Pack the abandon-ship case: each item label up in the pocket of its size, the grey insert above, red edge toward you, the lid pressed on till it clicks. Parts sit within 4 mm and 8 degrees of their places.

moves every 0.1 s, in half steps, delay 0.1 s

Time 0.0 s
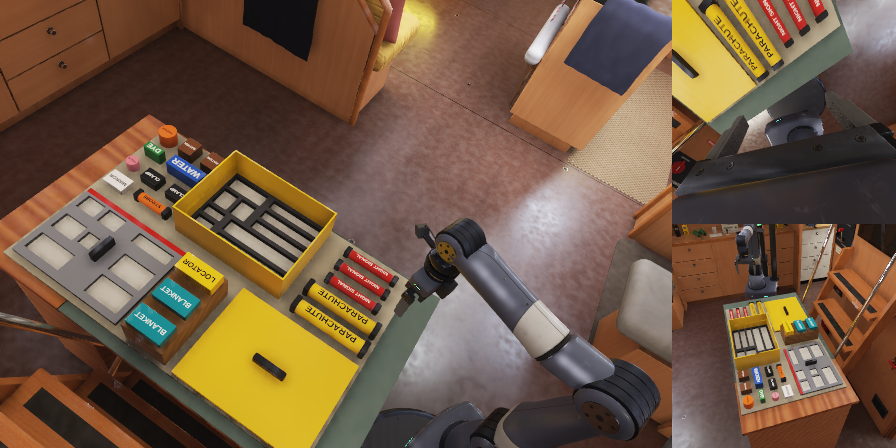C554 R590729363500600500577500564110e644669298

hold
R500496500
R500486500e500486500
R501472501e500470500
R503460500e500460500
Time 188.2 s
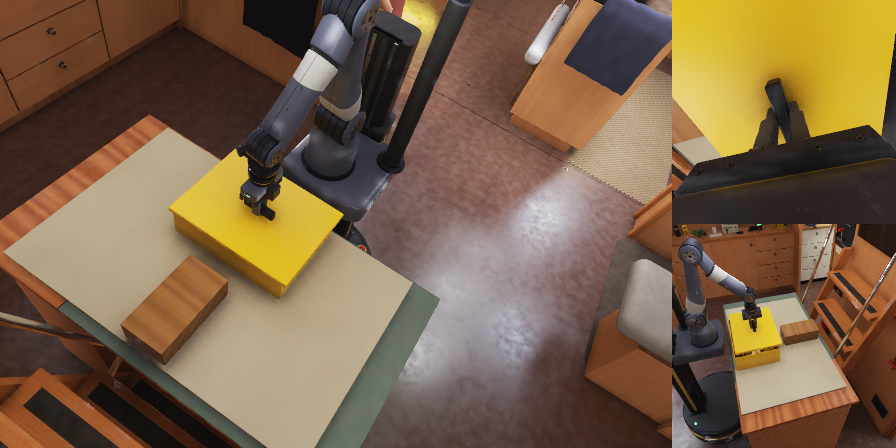C554 R501759432501600500553500585018e535637475

R495500520
hold
hold
hold
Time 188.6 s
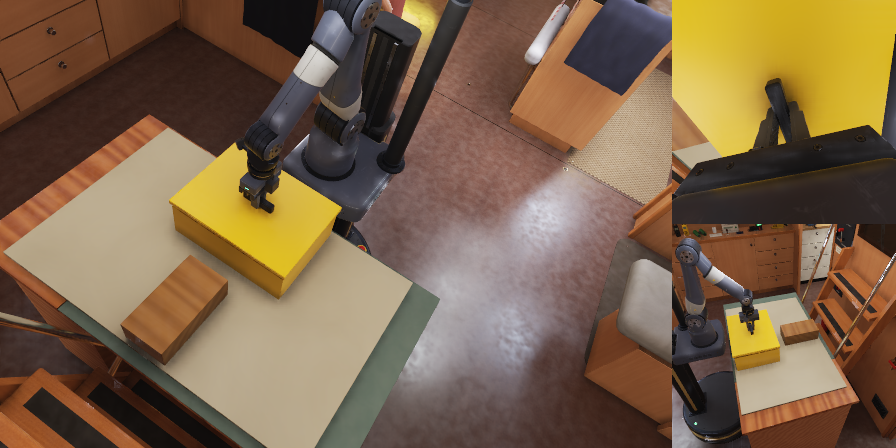C554 R500760438501600501553499585018e536636478

hold
hold
hold
R499498499
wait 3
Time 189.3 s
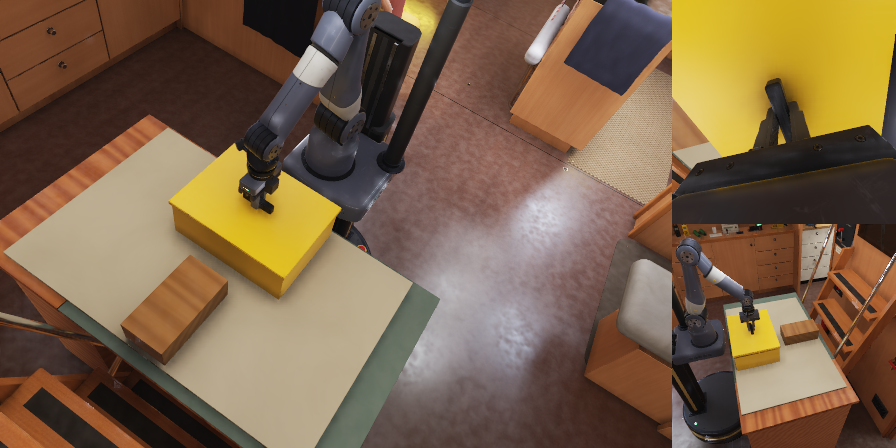C554 R500760437501600501553499585018e535636478

R499500501
R500504503
R500508503
R501508501
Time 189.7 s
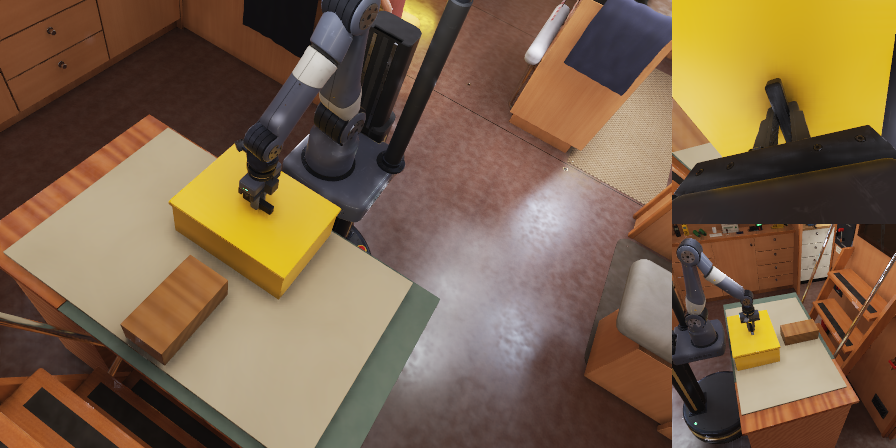C554 R499761438501600501553499585018e535637477

R500506500
R500506500
R499506501
R500506503
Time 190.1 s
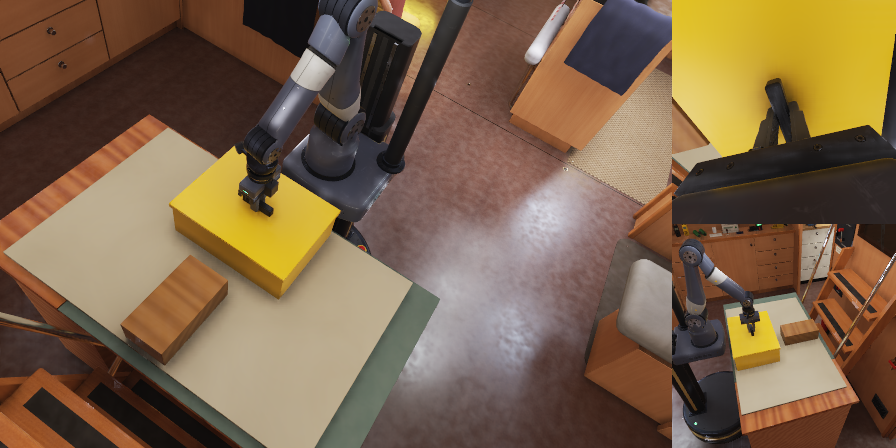C554 R499763437501600501553499585018e533637475

R501506501
R500506500
R500504500
R499502501
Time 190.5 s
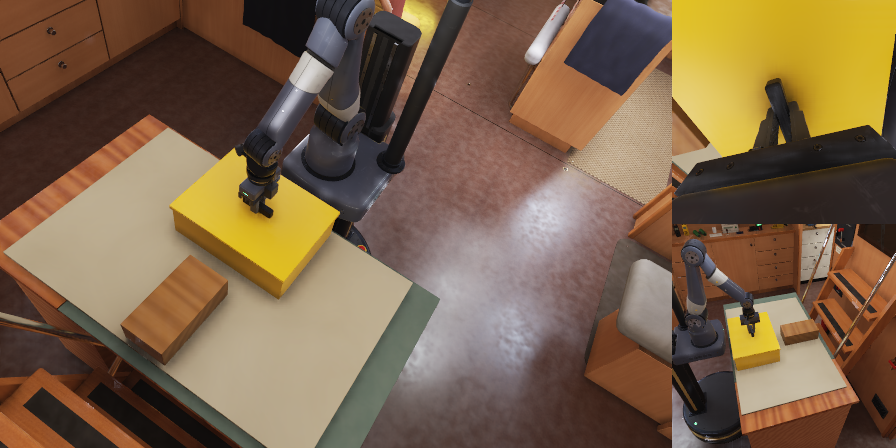C554 R500765437501600501553499585018e532638474

hold
R500498500500498500500
hold
hold
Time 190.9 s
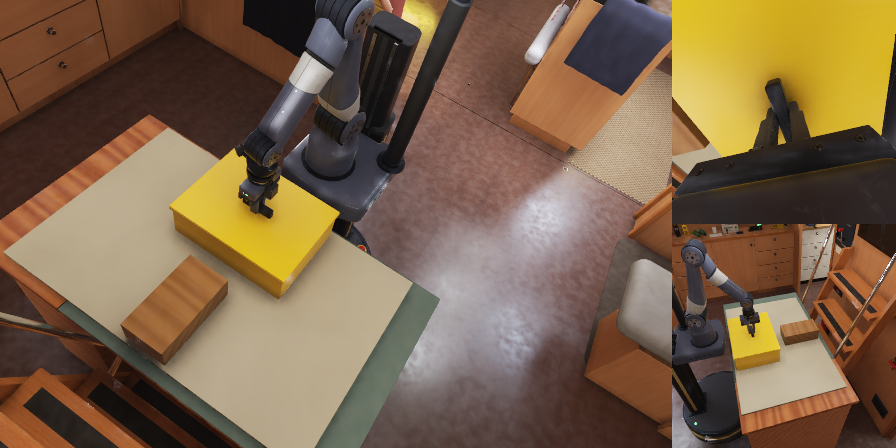C554 R500765437501600500553499585018e532638474

R499502501
R499508501
R500512500
R500516500
R501518501
hold
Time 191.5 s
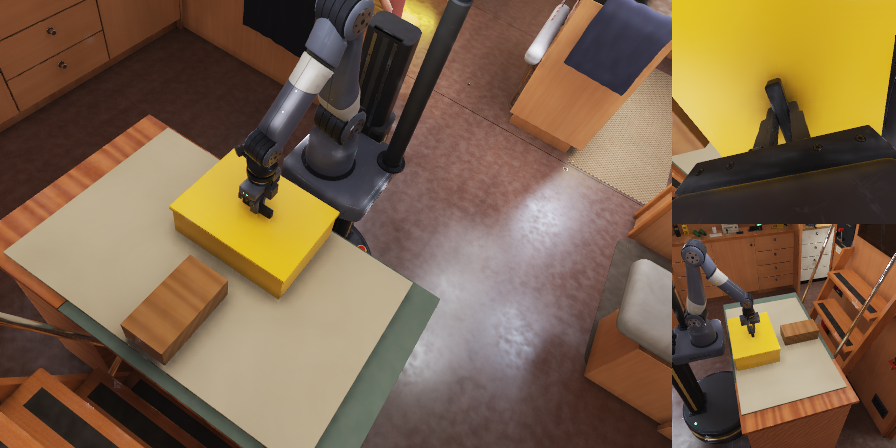C554 R499765437500600500553499585018e532638473

R500518500
hold
hold
hold
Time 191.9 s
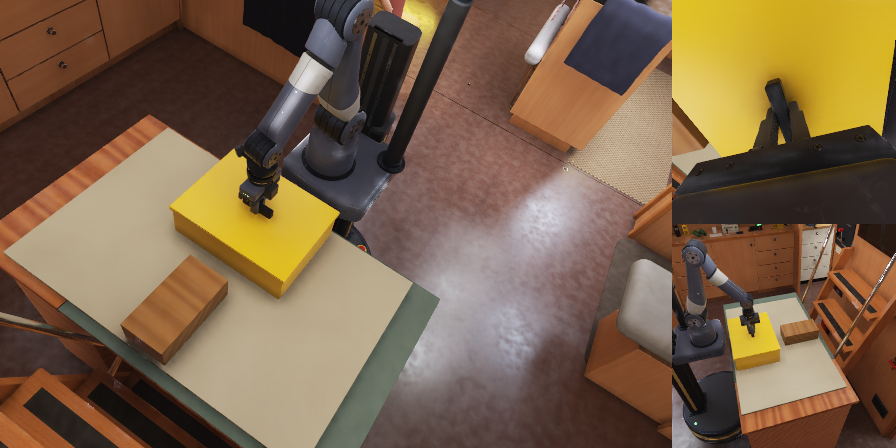C554 R500766438500600500552500585018e531638473

R500506500
R500498500
R500494500
R500490500
